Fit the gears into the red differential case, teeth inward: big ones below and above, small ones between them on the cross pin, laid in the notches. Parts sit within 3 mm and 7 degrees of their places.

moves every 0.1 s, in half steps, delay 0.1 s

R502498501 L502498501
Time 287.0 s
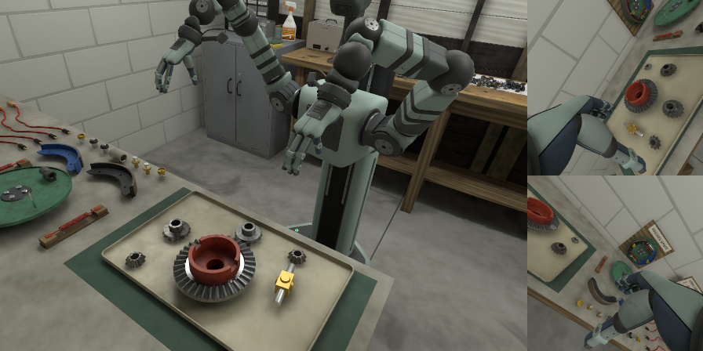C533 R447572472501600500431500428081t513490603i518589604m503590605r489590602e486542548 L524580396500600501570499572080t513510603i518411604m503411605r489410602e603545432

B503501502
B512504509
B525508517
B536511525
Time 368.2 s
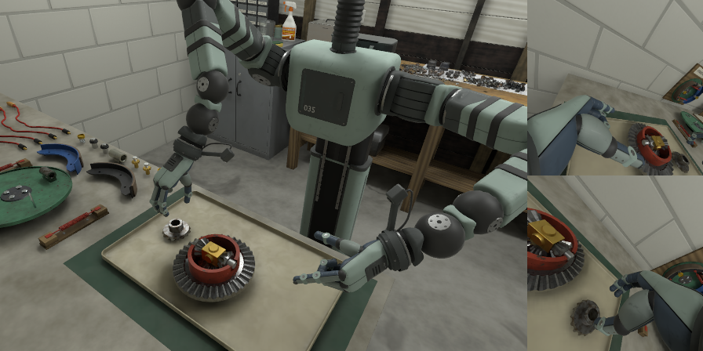C533 R455618400500600499432500427048t512509605i520569605m506569606r492534556e462519463 L524600348419530550545477586055t513507604i512414605m505464562r492466555e634561380

R499514504
hold
hold
hold
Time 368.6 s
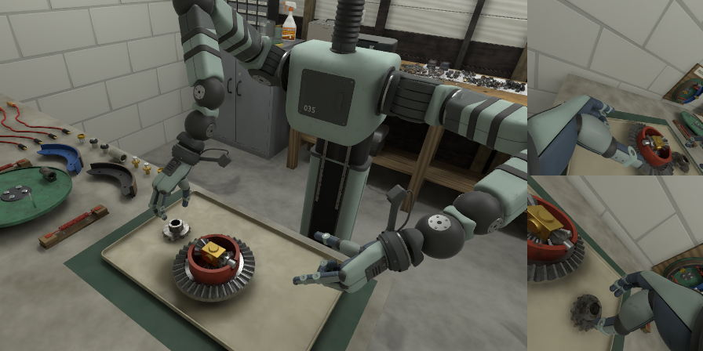C533 R455621401500600500432500427048t512509605i520569605m506569606r492534556e461520463 L524600347419530550545477586055t513507604i512414605m505464562r492466555e634561380

R499508502
R499518502
R499530502502500501500
R499536502
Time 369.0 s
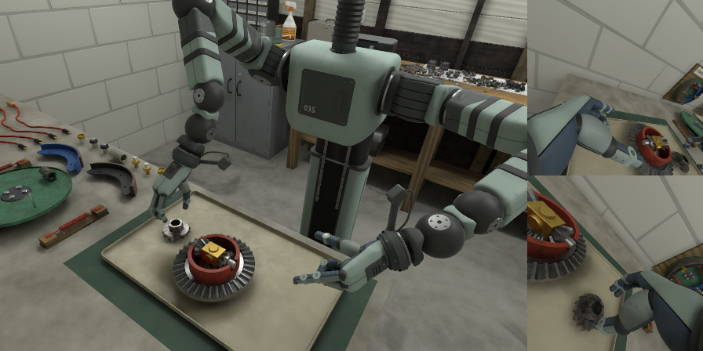C533 R455624400500600500432500427048t512509605i520569605m506569606r492534556e461523461 L524600347419530550545477586055t513507604i512414605m505464562r492466555e634561380

R499540502
R499536504t500501500i500498500m500498500
R499528504t500505500i500495500m500494500
R500520503
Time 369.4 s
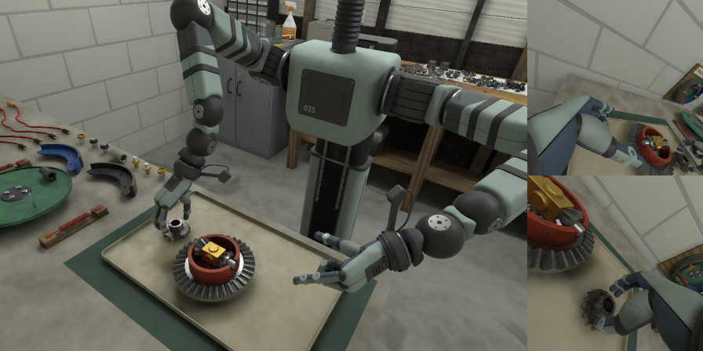C533 R455632400499600500431500427044t512510605i520567605m505567606r492534556e460528457 L524600347419530550545477586055t513507604i512414605m505464562r492466555e634561380

R500510503t500505500i500495500m500494500
Rt500504500i500495500m500494500
Rt500504500i500494500m500494500
Rt500505500i500494500m500494500
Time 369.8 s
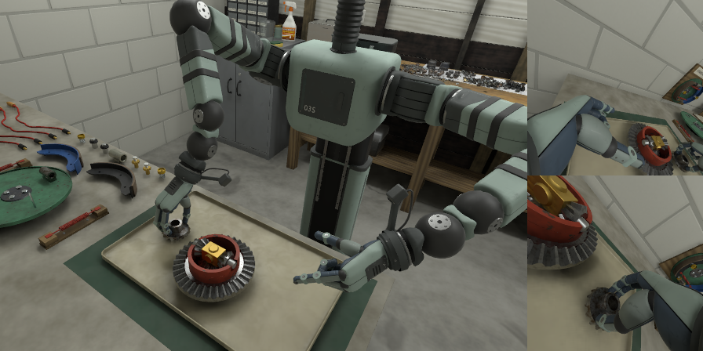C533 R455633400499600500431500427034t512515605i520561606m505561606r492534556e460529456 L524600348419530550545478586055t513507604i512414605m505464562r492466555e634561380

Rt500505500i500494500m500499499
Rt500506500i499500500
Rt501505499i499497499m500496498
Rt501513497i499493498m499491498r500500498
Rt502519495i499487497m499486496
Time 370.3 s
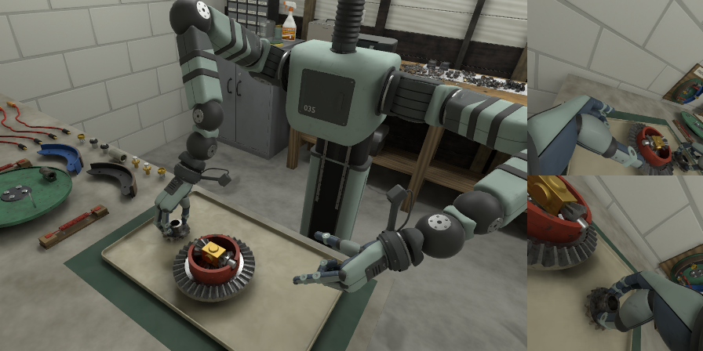C533 R455633400499600500431500427029t512518605i520559606m506560605r492534556e460529456 L524600347419530550545477586055t513507604i512414605m505464562r492466555e634561380

Rt502521494i499487497r500500497
R499500504t502521494m500487496
R500490503m500488496r500500498
R500476503r500500498
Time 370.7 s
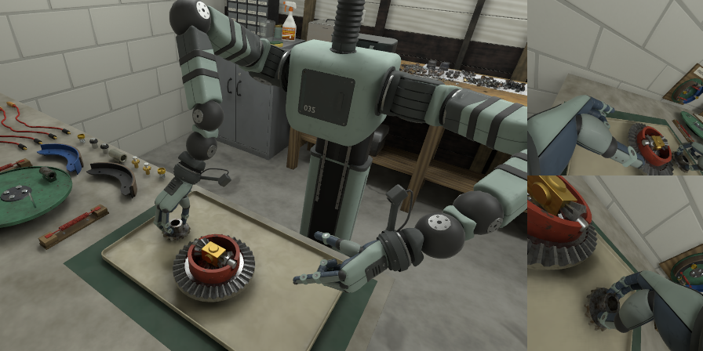C533 R454633400500600501431500427027t512518605i521557606m505557606r492534552e460528457 L524600347419530550545477586055t513507604i512414605m505464562r492466555e634561380

R505456497t502522494r500500498
R514440488
R528428474r500500498
R540424460 L500498503
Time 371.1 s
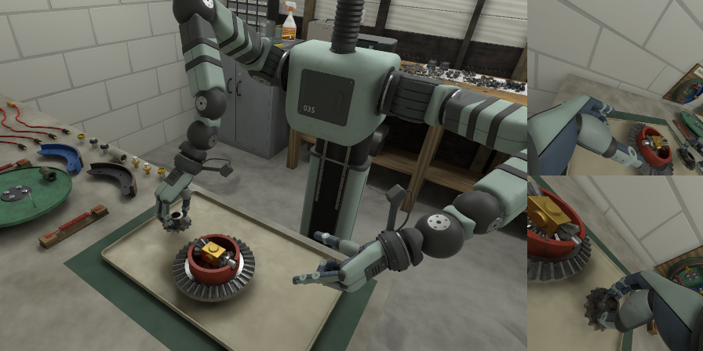C533 R457622398499600500432500427027t512518605i521557606m505557606r492534550e464521459 L524600348419530550545477586055t513507604i512414605m505464562r492466555e634561380

R548426449
R552432444r500501498
R556440440
R560446438
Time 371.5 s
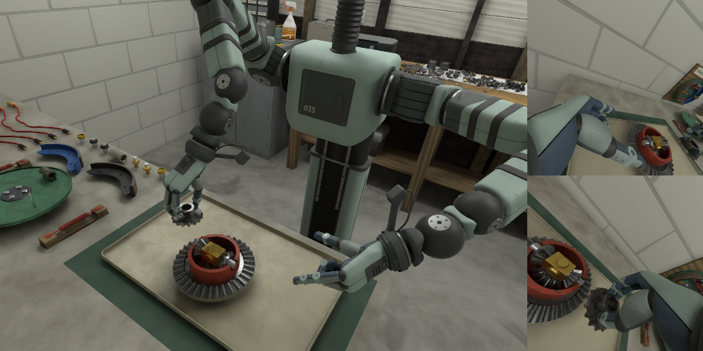C533 R468608385499600501431500427027t512518605i521557606m505557606r492535548e476516455 L524600347419530550545477586055t513507604i512414605m505464562r492466555e634561380

R560460441
R557474441r500501499
R547494451
R535510466
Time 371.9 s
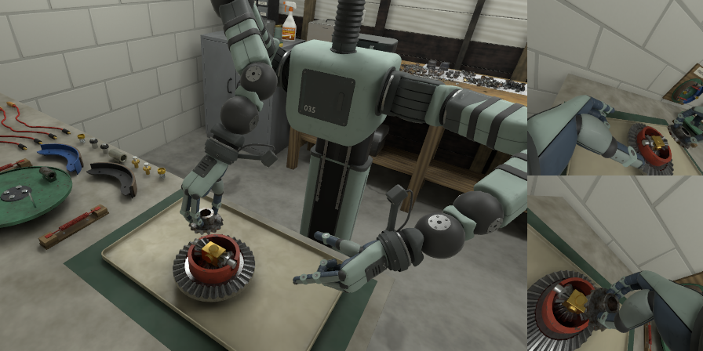C533 R480603372499600501432500427027t512518605i521557606m505557606r492536547e487518448 L524600347419530550545477586055t513507604i512414605m505464562r492466555e634561380

R517518485
R505518497
R498510503
hold
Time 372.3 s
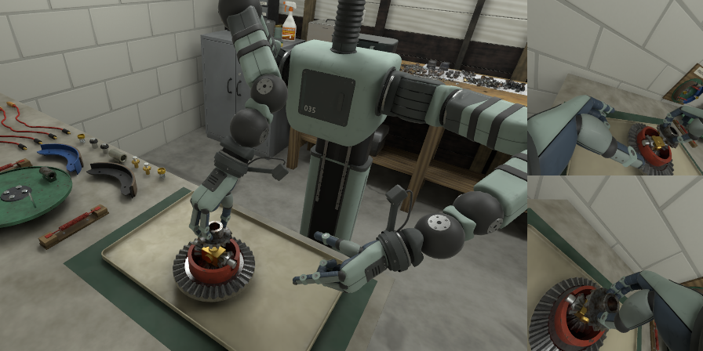C533 R482607370499600501431500427027t512518605i521557606m505557606r492536547e489521444 L524600347419530550545477586055t513507604i512414605m505464562r492466555e634561380

R499496504
hold
R500498503
R498504503e495512493
R496512505500500503500e495516491
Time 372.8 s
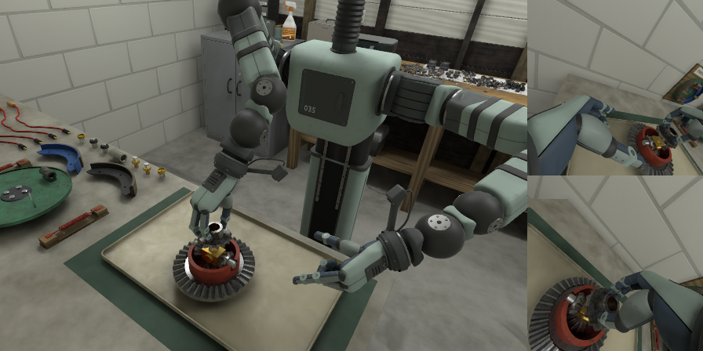C533 R482608370499600501432500427027t512518605i521557606m505557606r492536547e488522444 L524600347419530550545477586055t513507604i512414605m505464562r492466555e634561380

R496518505e500516487
R498522503
R498518503
R499510504
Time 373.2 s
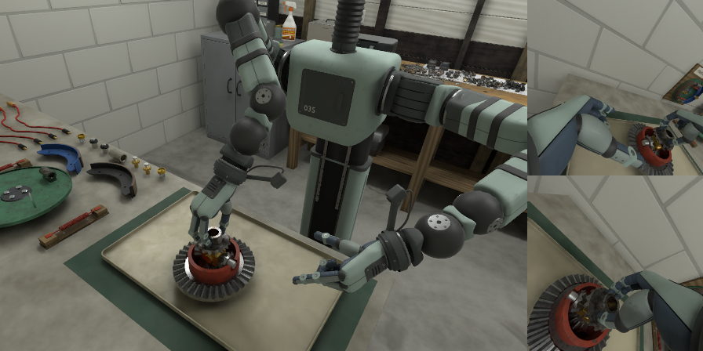C533 R481612370498600501431499427027t512518605i521557606m505557606r492536547e488524442 L524600347419530550545477586055t513507604i512414605m505464562r492466555e634561380

R499502504
hold
hold
R500500503t501517496i498491498m500492497
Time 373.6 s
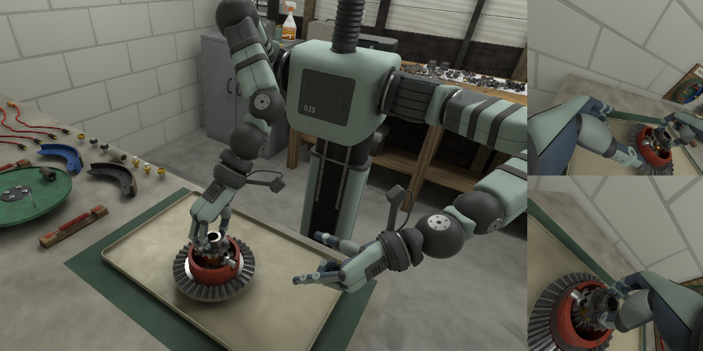C533 R481613370498600501432499427027t512518605i521557606m505557606r492536547e488525442 L524600347419530550545477586055t513507604i512414605m505464562r492466555e634561380

R500500503499502502500t500506499i499497499m500497499
Rt500499500i500501500m500501500
hold
Rt500499500i500501500m500501500
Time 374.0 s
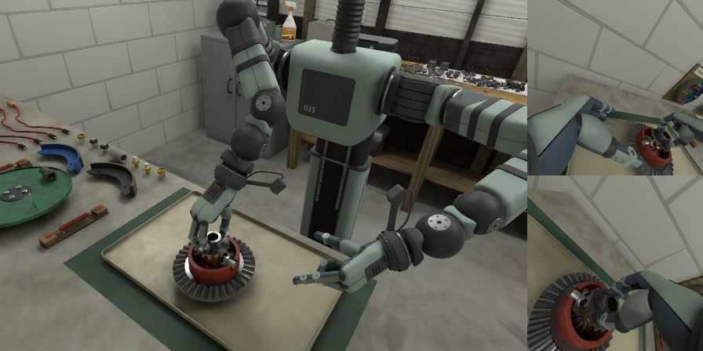C533 R481614370497600501431498428031t512516605i521559606m505559606r492536547e488525442 L524600347419530550545477586055t513507604i512414605m505464562r492466555e634561380

R499496504i500501500
R499488504t500498500i500503500m500503500
R498476506i500502500m500502500
R489464514t500496500i500505500m500505500r500499502
R474460526t500494500i500507500m500507500r500499504
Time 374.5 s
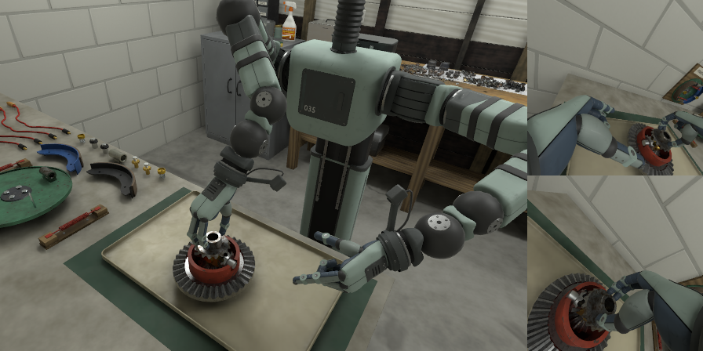C533 R481610370497600500431498428035t512514605i521561606m505561606r492536547e488522444 L524600347419530550545477586055t513507604i512414605m505464562r492466555e634561380

R452460544t500492499i500510499m500510499r500498506
R438464558t500491499i499511499m500511499r500499505
R433468564501500498500t500490500i499511500m500511500r500499505
R437472560t500489500i500511500m500511500r500500503
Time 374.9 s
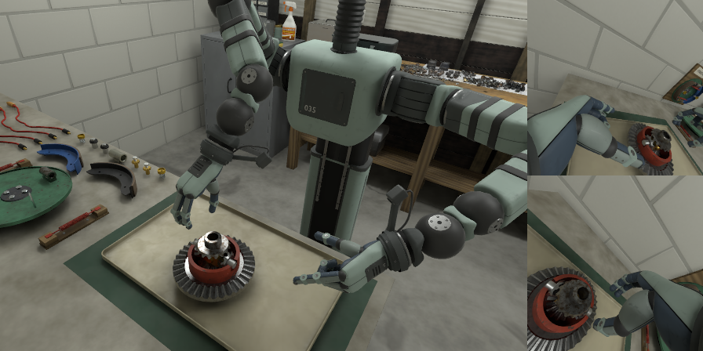C533 R471602379497600500431498428055t512505604i520573605m505573605r492534553e479514455 L524600347419530550545477586055t513507604i512414605m505464562r492466555e634561380

R447476550t501491500i500509500m500508500
R459480539t501496500i500505500
R471486530
R481490521m500501500
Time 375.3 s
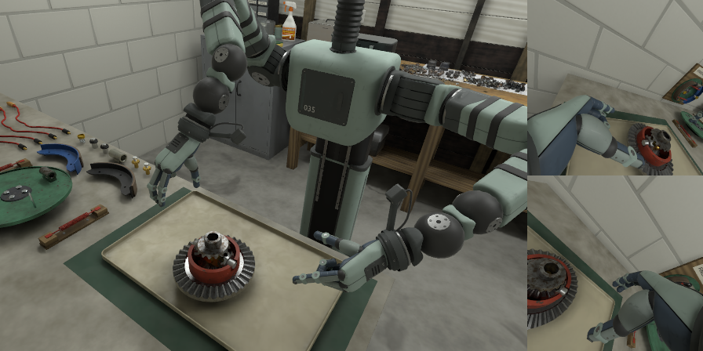C533 R461598389498600501431499428075t513495604i520583605m505582605r492534555e472510464 L524600347419530550545477586055t513507604i512414605m505464562r492466555e634561380

hold
R496498505
hold
hold
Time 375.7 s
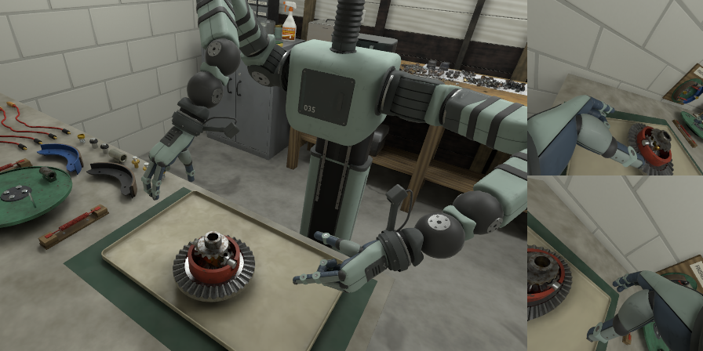C533 R459597391498600501431499428075t513496604i520583605m505583605r492534555e472510465 L524600347419530550545477586055t513507604i512414605m505464562r492466555e634561380

hold
hold
hold
hold
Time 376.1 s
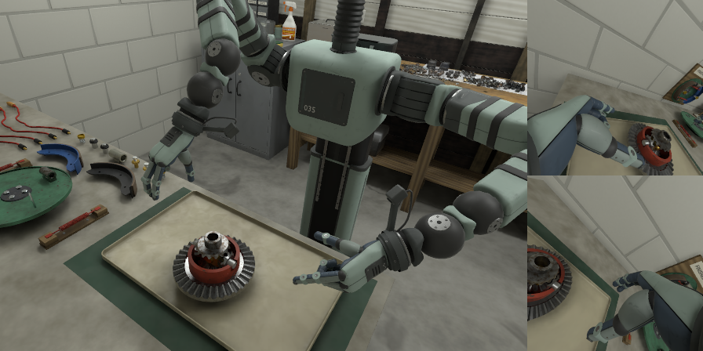C533 R459597391498600501431499428075t513496604i520583605m505583605r492534555e472510465 L524600347419530550545477586055t513507604i512414605m505464562r492466555e634561380

hold
hold
hold
hold
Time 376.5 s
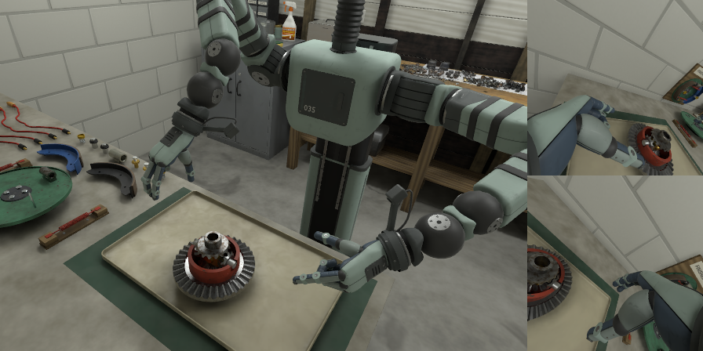C533 R459597391498600501431499428075t513496604i520583605m505583605r492534555e472510465 L524600347419530550545477586055t513507604i512414605m505464562r492466555e634561380

done
